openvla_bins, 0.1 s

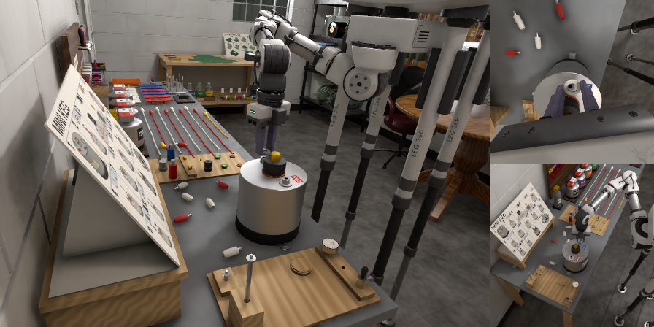R 52 -41 831, -7 90 44, 73 -25 63, 30. Base. Camera 518, 7 -90 -43

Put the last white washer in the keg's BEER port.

128 128 128 128 128 128 61 128 128 128
